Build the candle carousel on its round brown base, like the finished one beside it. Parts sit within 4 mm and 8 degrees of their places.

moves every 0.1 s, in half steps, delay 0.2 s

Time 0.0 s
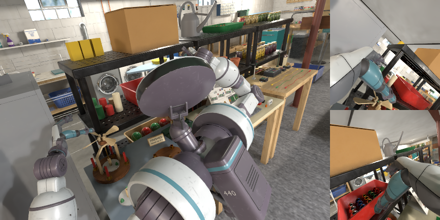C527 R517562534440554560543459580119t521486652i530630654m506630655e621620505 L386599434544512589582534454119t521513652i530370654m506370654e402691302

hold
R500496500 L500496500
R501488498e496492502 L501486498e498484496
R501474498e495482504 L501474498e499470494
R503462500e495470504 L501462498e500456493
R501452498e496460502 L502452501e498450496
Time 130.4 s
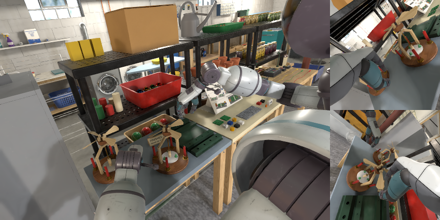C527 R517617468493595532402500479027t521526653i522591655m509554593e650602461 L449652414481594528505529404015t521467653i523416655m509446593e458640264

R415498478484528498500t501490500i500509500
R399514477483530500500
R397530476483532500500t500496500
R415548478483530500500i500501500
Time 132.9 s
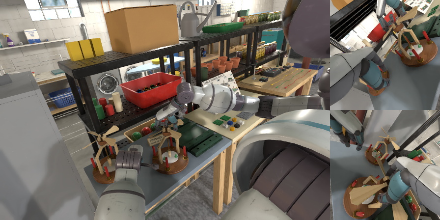C527 R487638460502599510401500517042t521515653i522600654m509554593e621615456 L449652413481594528505529404015t521467653i523416655m509446593e458640264

Rt500504500i500495500
Rt500504500i500495500
hold
Rt501500500i500499500
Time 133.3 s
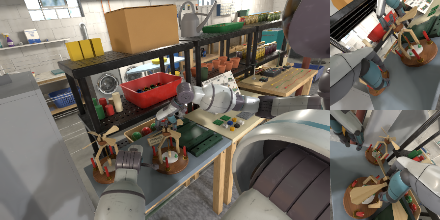C527 R487638460502599510401500517033t521520653i521594654m509554593e621615456 L449652413481594528505529404015t521467653i523416655m509446593e458640264

Rt501504500i501496500m500500499
Rt501508499i501492499m500499496
Rt500509499
Rt500510499i501490499m500500496
Rm500500496
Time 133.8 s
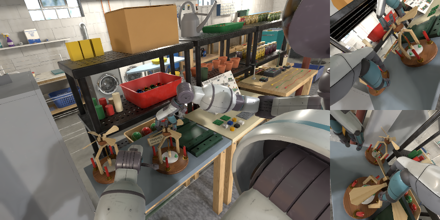C527 R487638460502599510401500517032t522521653i522593655m509554590e621615456 L449652413481594528505529404015t521467653i523416655m509446593e458640264

Rm500500496
Rm500500496
hold
Rm500500496
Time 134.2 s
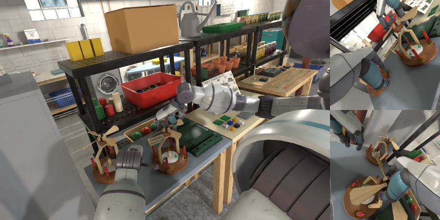C527 R487638460502599510401500517031t521522653i522593655m509554585e621615456 L449652413481594528505529404015t521467653i523416655m509446593e458640264

R500496500
R500496500500500497500
R497496500498498496500m500501498
R496500502498498496500
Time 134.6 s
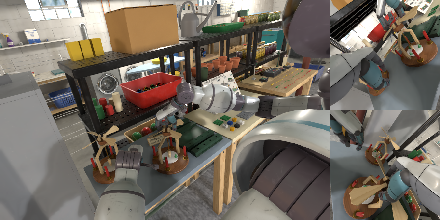C527 R487638460502599510401500517031t521521653i522593655m509554581e621614456 L449652414481594528505529404015t521467653i523416655m509446593e458640264

hold
R500502500m500501499
R501502498
R501504498
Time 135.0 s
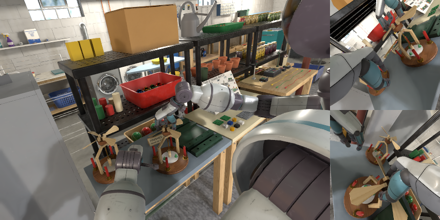C527 R487638460504600509401502516032t521521653i522593655m509555579e620614456 L449652414481594528505529404015t521467653i523416655m509446593e458640264

hold
hold
Rt501507499i501493499
Rt500502500i500498500
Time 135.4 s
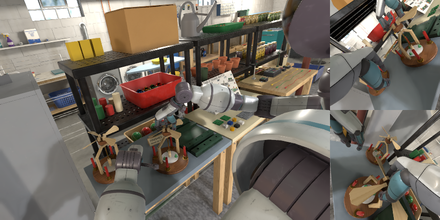C527 R487638460504600509401502516034t521520653i521594655m509555579e620614456 L449652413481594528505529404015t521467653i523416655m509446593e458640264

Rt500499500i500501500
hold
Rt500499500i500501500
Rt500499500i500501500
Rt500497500i500503500
Rt500494500i500507500m500499504
Rt500494500i500507500m500499508
Rm500498509
Rm500500508
Rm500500506
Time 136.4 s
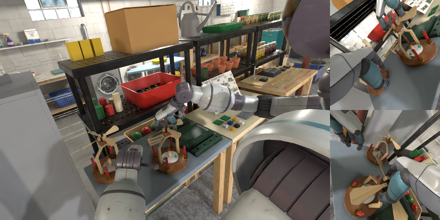C527 R487638460504600509401502516043t521514653i521601655m509554584e620614456 L449652413481594528505529404015t521467653i523416655m509446593e458640264

R500498500
R500494500t500501500m500500503
R498486499
R500476497
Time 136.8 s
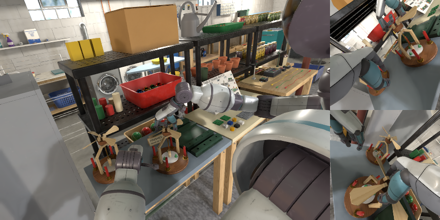C527 R487638460504600509401502516045t521513653i521602655m509554592e620614456 L449652414481594528505529404015t521467653i523416655m509446593e458640264

R498466496
R498454496
R501446496
R513444499504498501500
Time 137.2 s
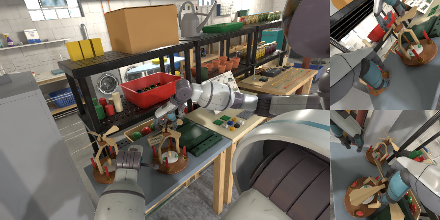C527 R487633459504600509401502516044t521514653i521602655m509554593e618611457 L449652414481594528505529404015t521467653i523416655m509446593e458640264

R533450502508496499500
R566456508513492499500e558472519
R593462510517490500500e589474517
R611472513520488500500e610480512
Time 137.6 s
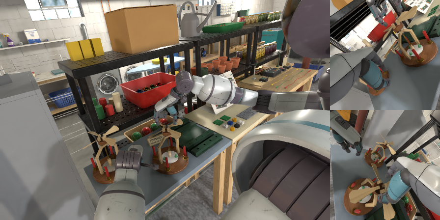C527 R491622460504599513401502514044t521514653i521602655m509554593e623606460 L449652413481594528505529404015t522467653i523416655m509446593e458640264

R612480511520488500500
R596490510516490499500
R571494507511492498500
R537498504
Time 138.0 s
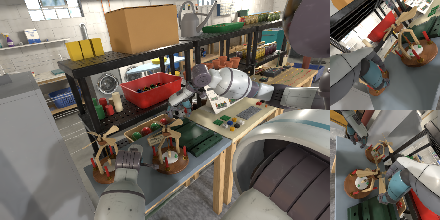C527 R515616463501596528400500505044t521514653i521602655m509554593e645603461 L449652413481594528505529404015t522467653i523416655m509446593e458640264

R513502502
hold
hold
R500500500500500500500
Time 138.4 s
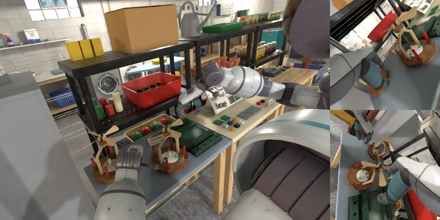C527 R519616463501595531400500503044t521514653i521602655m509554593e650602461 L449652413481594528505529404015t521467653i523416655m509446593e458640264

R500500500
hold
hold
hold
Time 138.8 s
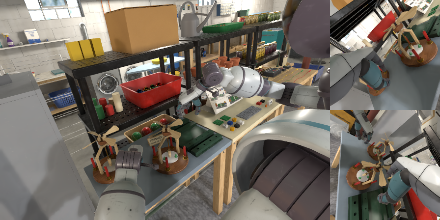C527 R519616463501595531400500503044t521514653i521602655m509554593e650602461 L449652413481594528505529404015t521467653i523416655m509446593e458640264

hold
hold
hold
hold
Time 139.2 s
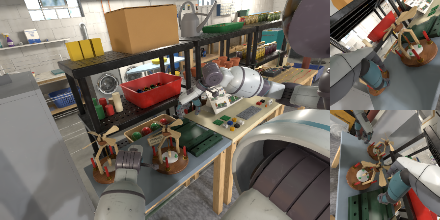C527 R519616463501595531400500503044t521514653i521602655m509554593e650602461 L449652414481594528505529404015t521467653i523416655m509446593e458640264

hold
hold
hold
hold
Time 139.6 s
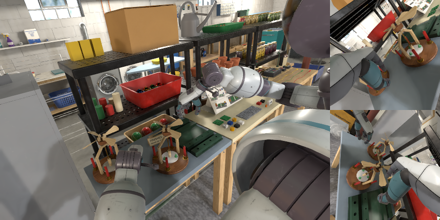C527 R519616463501595531400500503044t521514653i521602655m509554593e650602461 L449652413481594528505529404015t521467653i523416655m509446593e458640264

done
